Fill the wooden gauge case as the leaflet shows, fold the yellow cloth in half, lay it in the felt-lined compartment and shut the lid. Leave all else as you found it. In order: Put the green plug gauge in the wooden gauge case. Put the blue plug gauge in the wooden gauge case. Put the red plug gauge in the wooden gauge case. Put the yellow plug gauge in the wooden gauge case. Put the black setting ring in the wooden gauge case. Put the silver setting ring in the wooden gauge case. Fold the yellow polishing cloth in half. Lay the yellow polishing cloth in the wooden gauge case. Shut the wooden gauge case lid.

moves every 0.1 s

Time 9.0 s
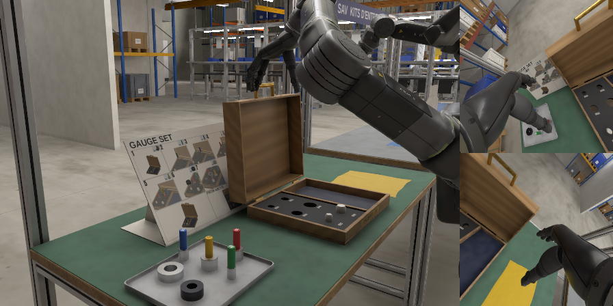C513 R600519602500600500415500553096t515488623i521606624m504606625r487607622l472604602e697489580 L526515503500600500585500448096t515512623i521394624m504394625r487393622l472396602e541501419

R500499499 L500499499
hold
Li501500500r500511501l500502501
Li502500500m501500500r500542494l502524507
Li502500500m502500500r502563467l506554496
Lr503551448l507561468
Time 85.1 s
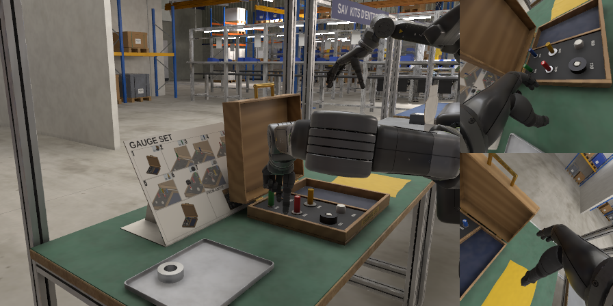C513 R599519601500600500415500553096t515488623i521606624m504606625r487607622l472604602e697489580 L530589492500600500499500400073t515497624i524410626m507409626r490459565l478460558e539528393

L451501473500497501500l500500501e507510484
L452503472500497500500m499500499l501500501e506508488
L452503471500497500500
L453503471
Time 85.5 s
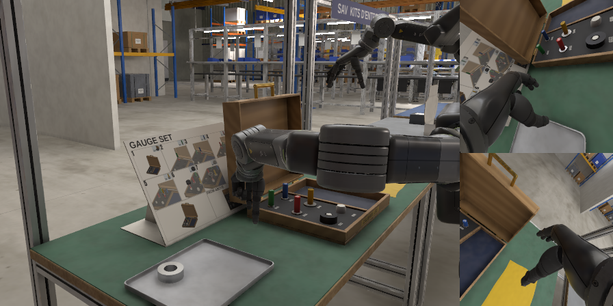C513 R599519601500600500415500553096t515488623i521606624m504606625r487607622l472604602e697489580 L510591480500600500503500400073t515497624i524410626m506409625r490459566l479460559e542532387

L453505470499498501500l500501501
L454505470500497500500
L455505470500497500500
L455506470e496503506
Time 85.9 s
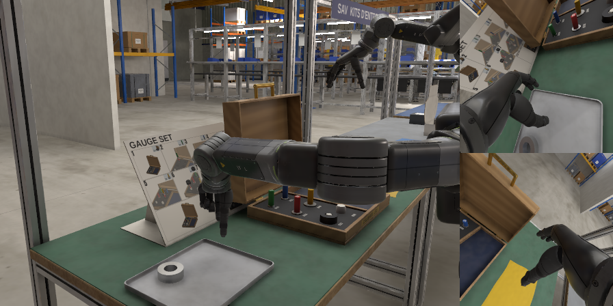C513 R599519601500600500415500553096t515488623i521606624m504606625r487607622l472604602e697489580 L491593467500600501507500400073t515497624i524410626m506409625r490459566l479461560e542536387

L454506469499498501500e494501510
L455506470500497501500
L456507470
L460507472499498500500
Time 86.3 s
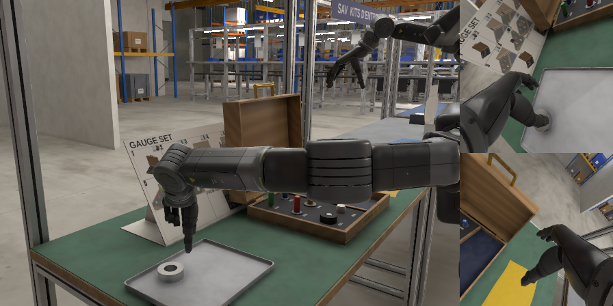C513 R599519601500600500415500553096t515488623i521606624m504606625r487607622l472604602e697489580 L472596455500600501509501400073t515497624i524410626m506409625r490459566l478461560e538538392

L468507478499498500500
L479507485
L490505492500499501500
hold
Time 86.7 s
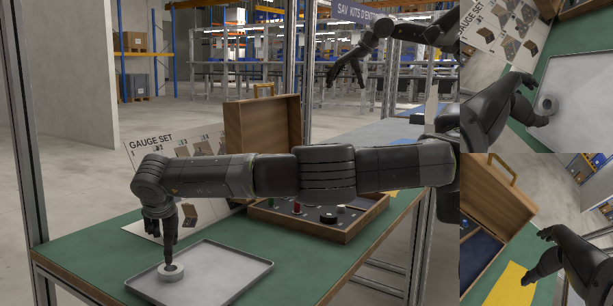C513 R599519601500600500415500553096t515488623i521606624m504606625r487607622l472604602e697489580 L464599449500600500511500401073t515497624i524410626m506409625r490459566l478461560e535541399

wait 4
L501498501
hold
hold
hold
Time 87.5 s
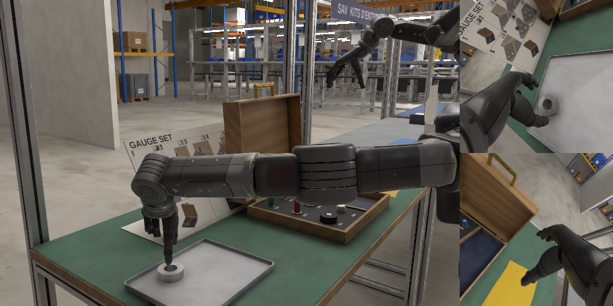C513 R599519601500600500415500553096t515488623i521606624m504606625r487607622l472604602e696489580 L464599449500600500511500401073t515497624i524410626m506409625r490459566l478461560e535541398

L501508499t500495500i500504500m500506500
L502519498499500500500t500489500i500510500m500511500
L502525498t500489500i500511500m500512500e499507502
L501524498t500499500i500499500m500501500
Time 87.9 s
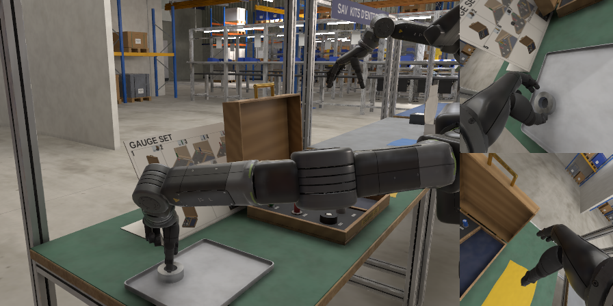C513 R599519601500600500415500553096t515488623i521606624m504606625r487607622l472604602e696489580 L465606449500600499511499401055t515489625i524418626m506419625r490459566l478461560e535543399

L500517499t501493500i499503500m500503500r500500499l500499499
L501510500t500497500i500504500m500503500r500501500l500499500
L501504500i500504500
Li500501500m500501500
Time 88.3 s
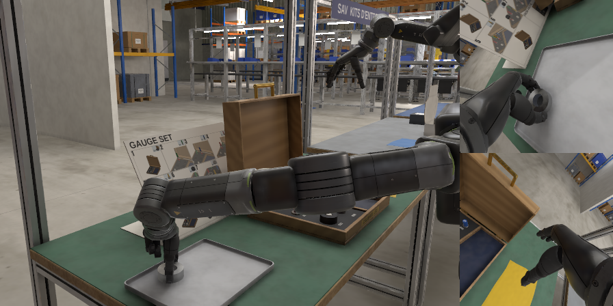C513 R599519601500600500415500553096t515488623i521606624m504606625r487607622l472604602e696489580 L464611448500600500512500401053t514488625i524420626m506420625r490460566l478460559e534546400

Lt501489499i499504499m500504499r500499498l501500499
Lt502481497i499508499m500507498r500500497l501500497
L501499500t502479497i499509499m500509498r500500497
Lt502478496i499511499m500510498r500500497l501500497
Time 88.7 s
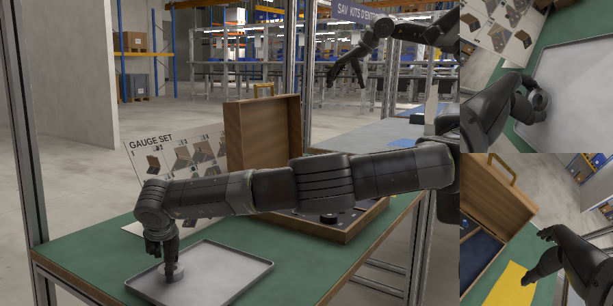C513 R599519601500600500415500553096t515488623i521606624m504606625r487607622l472604602e696489580 L464611448500600499512499401050t514486624i524420625m506421625r490460563l479460557e534546400

L502498501m500511498r500500497
L503492502500498500500r500500497l500500498
L506486504500496500500m500510498r500500497l500500498
L516478512500493500500t502480497l500500498
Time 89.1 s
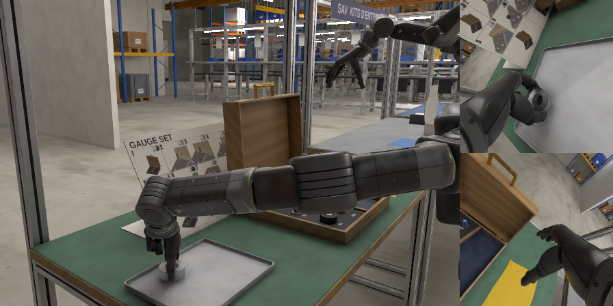C513 R599519601500600500415500553096t515488623i521606624m504606625r487607622l472604602e696489580 L465610449500600499514499401050t515485624i524420626m506421625r490460560l479460554e535544398

L529475521500491500500t502481497i499510499r500499497l500499498
L539474529500490501500m500509498l500499498e515479474
L542474532500490500500t502482497i499509499
L543475534501490500500r500499499l500499499
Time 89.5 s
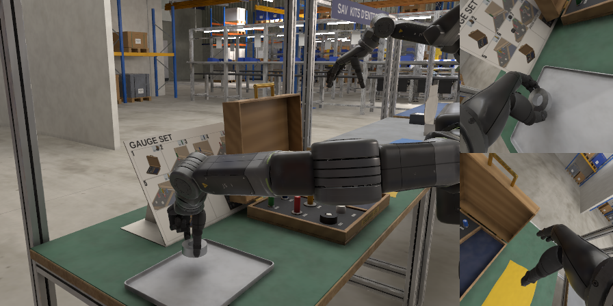C513 R599519601500600500415500553096t515488623i521606624m504606625r487607622l472604602e697489580 L479600460500600499527499404050t515486624i524420626m506421625r490459557l478459552e541537388

L543478534501490499500t501483498l500499499
L544479535500490499500r499498499
L544479535500491499500m500508499e502483502
L544479535500491500500i499508499e499482507
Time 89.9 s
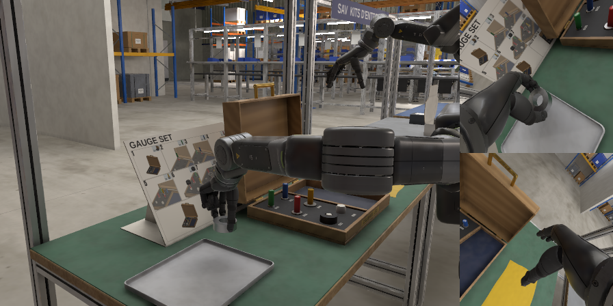C513 R599519601500600500415500553096t515488623i521606624m504606625r487607622l472604602e696489580 L496592474500600499540499408050t516486625i524420626m506421625r490458556l478458551e543531386

L544480535500490500500t500484498e497481511
L544483534500490499500e495480516
L545483534501490499500t500485498m501507498
L545485534500489499500i500507499
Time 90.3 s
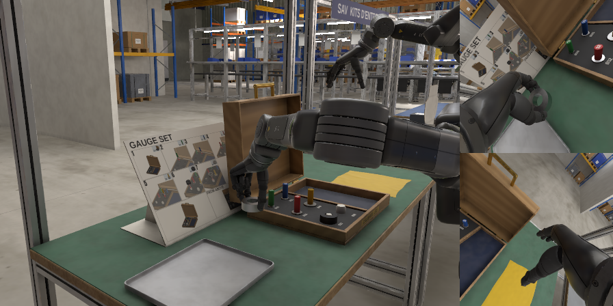C513 R599519601500600500415500553096t515488623i521606624m504606625r487607622l472604602e696489580 L514585489500600499552499415050t515486625i523420626m506421626r490458556l478458551e541523392

L546485534500489500500t501486498
L546487533500489500500e492475540
L547489532500489500500e494473546
L548492532500488500500e495474551
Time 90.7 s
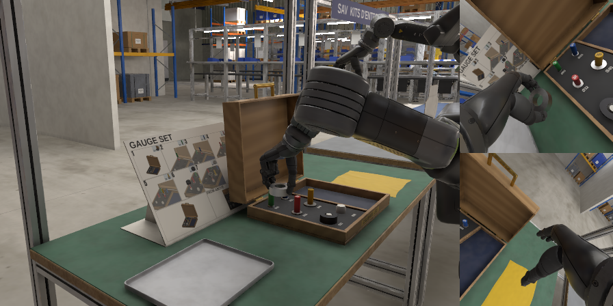C513 R599519601500600500415500553096t515488623i521606624m504606625r487607622l472604602e696489580 L533580503500600499565499424051t515486625i524420625m507421625r490458556l478458551e538513408

L549494531501488500500t501484497i499508499m500508498e499477558
L550498529501487500500e504477563
L550501527500487499500t501483497e509480567
L551506524500487499500e514484569
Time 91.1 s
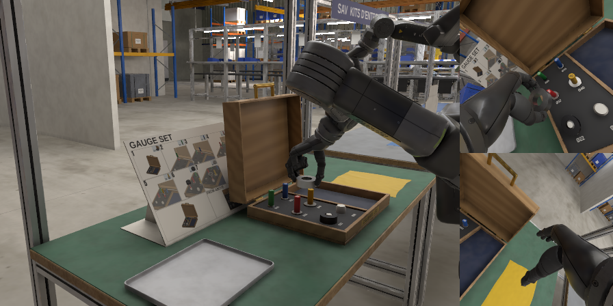C513 R599520602500600500415500553096t515488623i521606624m504606625r487607622l472604602e696489580 L554580516500600499578499437050t515486624i524420625m507421625r490458556l478458551e539504434

L551510522500486500500t501483498
L550516518500486500500
L545520514501486500500
L533520507501489500500
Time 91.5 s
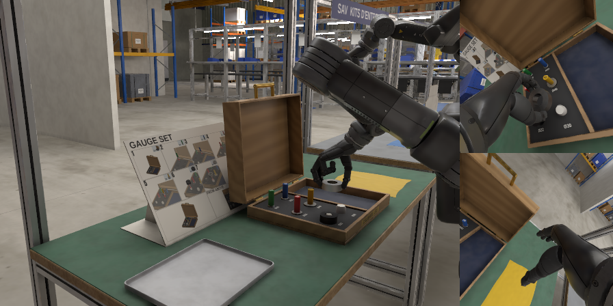C513 R600520602500600500415500553096t515488623i521606624m504606625r487607622l472604602e696489580 L576588525500600499589500455050t515486624i524420625m507421625r490458556l478458551e548503467

L520516502500492500500
L509509499500495499500
L503504499
L501500499
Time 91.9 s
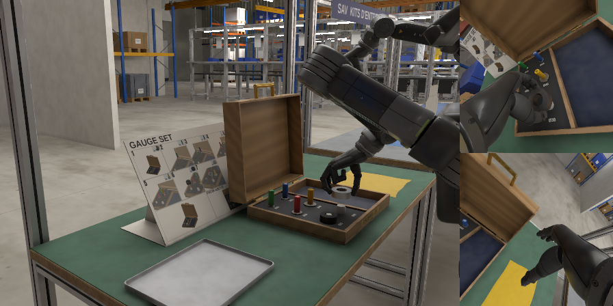C513 R599519602500600500415500553096t515488623i521606624m504606625r487607622l472604602e696489580 L579592525500600499592500461050t515486624i524420625m507421625r490458556l478458551e550505471

L501499499500500500500
hold
hold
hold
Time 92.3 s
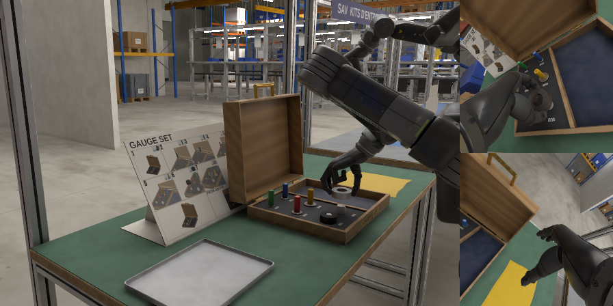C513 R600520602500600500415500553096t515488623i521606624m504606625r487607622l472604602e696489580 L580592525500600499592499461050t515486624i524420625m507421625r490458556l478458551e550505471

hold
Lt502484498
hold
L500499498
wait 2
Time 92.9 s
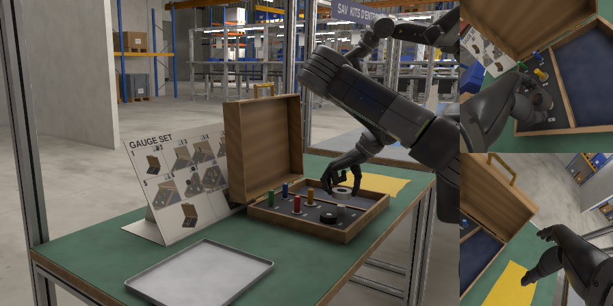C513 R600519602500600500415500553096t515488623i521606624m504606625r487607622l472604602e696489580 L580592525500600499592499461050t516486624i524420625m507421625r490458556l478458551e550505471

hold
L499500497500500501500
L499502496
L500505496500500501500
L500507497e504502506
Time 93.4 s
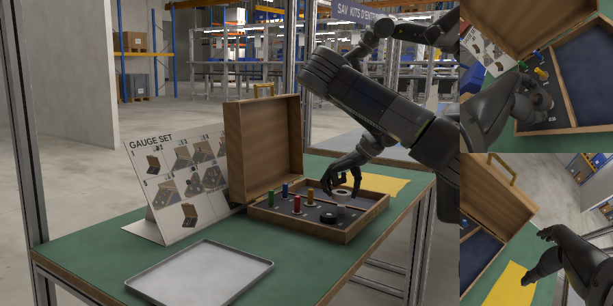C513 R600519602500600500415500553096t515488623i521606624m504606625r487607622l472604602e696489580 L579593524499600499592500461050t516486624i524420625m507421625r490458556l478458551e550506472

L500510498
L500511499
L500514499
L500514499
